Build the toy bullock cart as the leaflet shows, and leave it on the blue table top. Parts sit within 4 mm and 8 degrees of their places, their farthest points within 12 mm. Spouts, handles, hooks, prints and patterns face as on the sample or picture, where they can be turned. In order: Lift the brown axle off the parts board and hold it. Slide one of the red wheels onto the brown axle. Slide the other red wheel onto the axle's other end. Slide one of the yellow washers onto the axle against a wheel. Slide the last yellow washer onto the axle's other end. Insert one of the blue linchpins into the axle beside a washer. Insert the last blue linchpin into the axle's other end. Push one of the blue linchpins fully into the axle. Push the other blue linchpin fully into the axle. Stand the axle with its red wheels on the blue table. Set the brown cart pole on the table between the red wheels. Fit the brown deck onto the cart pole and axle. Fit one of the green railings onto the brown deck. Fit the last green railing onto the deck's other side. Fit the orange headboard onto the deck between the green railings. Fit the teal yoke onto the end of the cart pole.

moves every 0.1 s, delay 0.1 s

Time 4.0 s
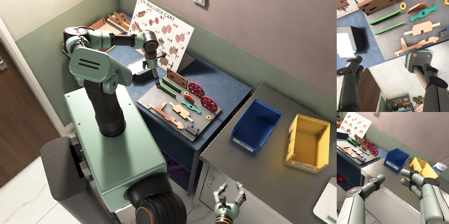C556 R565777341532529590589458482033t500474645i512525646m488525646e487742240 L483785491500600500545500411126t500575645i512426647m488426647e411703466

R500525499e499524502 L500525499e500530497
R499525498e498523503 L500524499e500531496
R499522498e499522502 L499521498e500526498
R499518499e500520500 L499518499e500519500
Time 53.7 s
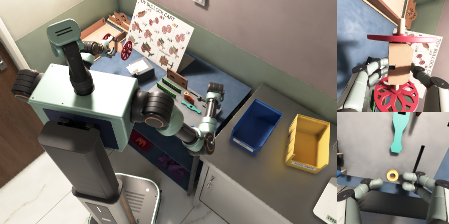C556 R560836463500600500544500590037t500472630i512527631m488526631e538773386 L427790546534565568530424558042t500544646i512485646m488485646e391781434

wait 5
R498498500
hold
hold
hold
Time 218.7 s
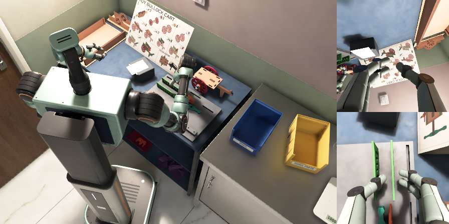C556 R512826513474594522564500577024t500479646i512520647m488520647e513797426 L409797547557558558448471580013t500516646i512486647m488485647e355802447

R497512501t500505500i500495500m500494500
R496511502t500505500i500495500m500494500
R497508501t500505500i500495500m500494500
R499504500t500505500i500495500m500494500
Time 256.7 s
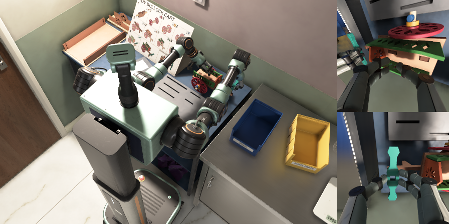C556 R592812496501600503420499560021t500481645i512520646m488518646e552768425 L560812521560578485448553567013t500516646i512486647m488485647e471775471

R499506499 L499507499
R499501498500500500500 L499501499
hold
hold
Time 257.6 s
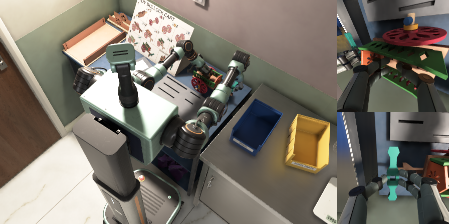C556 R592815496501600503418499558021t500481645i512520646m488518646e552767425 L560817521561578484447554565013t500516646i512486647m488485647e471775472

L499505498
hold
Lt500504501
hold
R500499499 Lt500505502
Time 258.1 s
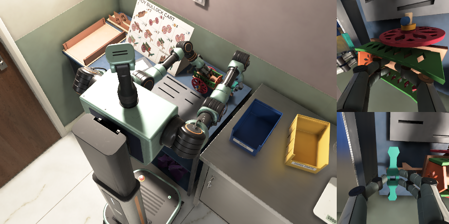C556 R592815496501600503418499558021t500481645i512520646m488518646e552767425 L560819522561578484447554565010t500512644i512486647m488485647e471775472

R501502499 Lt500506503
R501506499499500500500 Lt500507503
R500508499
R500507499 Lt500507503
Lt500508503
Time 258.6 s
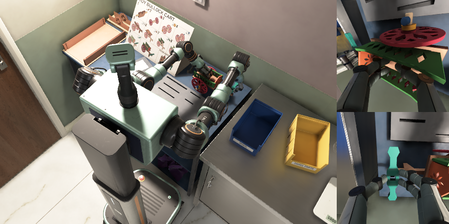C556 R592817496501600502418499558021t500481645i512520646m488518646e552766426 L560818521561578484447554565010t500513645i512486647m488485647e471775472

hold
Lt500509503
hold
R499502499
R499504499 Lt500510503
R499506499
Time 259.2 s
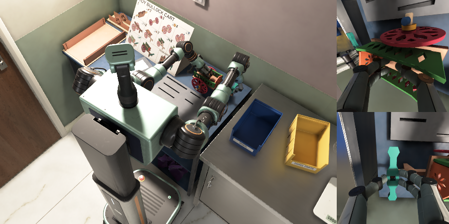C556 R592818496501600502418499558021t500481645i512520645m488518646e552767425 L560818521561578484448554566011t500514645i512486647m488485647e471775472

R499508498
R499509498 L498504499t500510503
R499509498
R499508499
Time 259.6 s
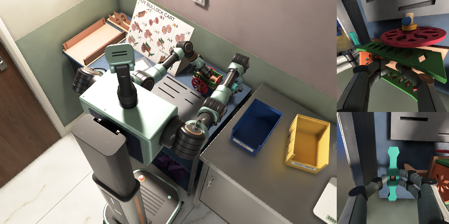C556 R592820495501600502418499558021t500481645i512519645m488517646e552767425 L561818521561578484448554566012t500515645i512486647m488485647e471775472

R499506499 Lt500510503
Lt500511503
hold
hold
R499501498t500510497i500493498m500489496 L498499499t500513502i500498500m500498500
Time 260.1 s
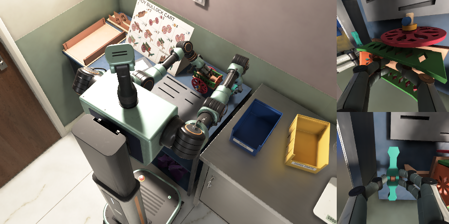C556 R592821495501600502418499558021t500481645i512519645m488517646e552767425 L561818521561578484448555566012t500515645i512486647m488485647e471775472

R499500498t500501500i500499500m500499500 L498492499t500514502
R499499499t500499500i500501500m500501500 L499486499t500512502
R499498499t500498500i500503500m500503500 L499480499500501500500
R499497498t500497500i500503500m500503500 L499469499t500495499
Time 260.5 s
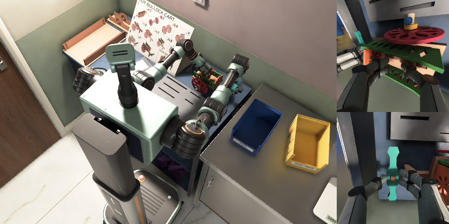C556 R592821496501600502418500558025t500478646i512521646m488520647e552767425 L560813521560578484448554566027t500528647i512484647m488484647e471775472

R499494498 L497461500t500491498
R499487498501500499500i500501500m500503500 L490460505503498500500t500491498
R499478498502501498500t500499500 L480465512507496500500
R501471497506502495500i500500501 L468475519509496500500t500497500
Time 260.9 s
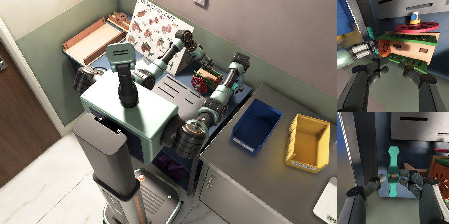C556 R593818495501600503418500558030t500476646i512523646m488522647e552768425 L558799523561578487446552566019t500520646i512484647m488484647e472774472

R505465496511503491500m500501500 L460483523509496499500
R509462494513503489500 L456489524509496499500t500499500
R512461493513503488500 L457491522509496500500
R516461492513504488500 L457493521508496500500
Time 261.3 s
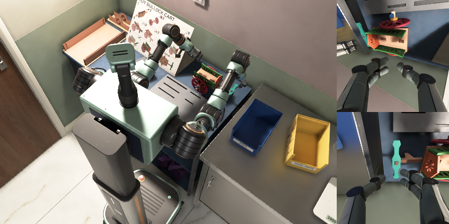C556 R596803494515597518421501561031t500476646i512523647m488524647e549775421 L541792534562578502443543569017t500518646i512484647m488484647e464780474

R518461492514504488500 L455494520508496500500
R517462493514504488500i500501500 L457496516507496500500
R516463493513503488500 L459497513506497500500
R516464493513503488500 L470498509505498500500
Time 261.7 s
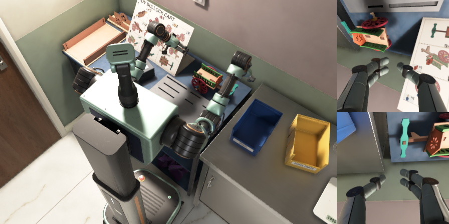C556 R604786492534587536425502566031t500476646i512524647m488524647e548780416 L522790542562577515438536570017t500518646i512484647m488484647e450786477

R517464493514504488500 L480499505504498500500
R517465493514504488500 L491500501
R516467493514504488500
R515469494514504488500
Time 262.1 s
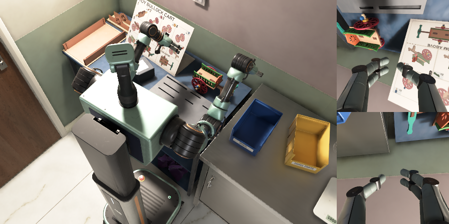C556 R611770489550571550429501570031t500476646i512524647m488524647e549783413 L515790545561577519437533571017t500518646i512484647m488484647e441788478

R514470495514503488500
R512473495514503488500
R510475495514504488500
R508480496513504488500
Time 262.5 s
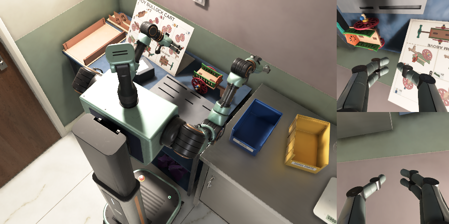C556 R618757488564549560432498574031t500476646i512524647m488524647e550786408 L515790545561577519437532571017t500518646i512484647m488484647e441788478

R506484498512503489500
R502491499509502492500
R500496498506502494500
hold
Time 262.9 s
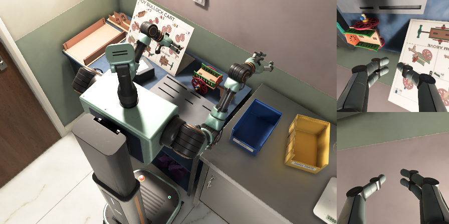C556 R620752487572530563435496576031t500476646i512524647m488524647e547790404 L515790545561577519437532571017t500518646i512484647m488484647e441788478

R499499499501500499500
R500499499
hold
hold
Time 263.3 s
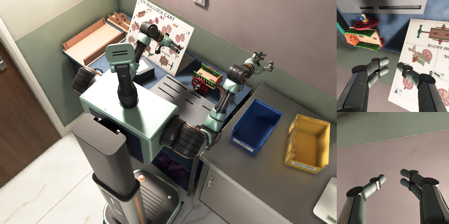C556 R620751487573527563435496576031t500476646i512524647m488524647e546791403 L515790545561577519437532571017t500518646i512484647m488484647e442788478

hold
hold
hold
hold
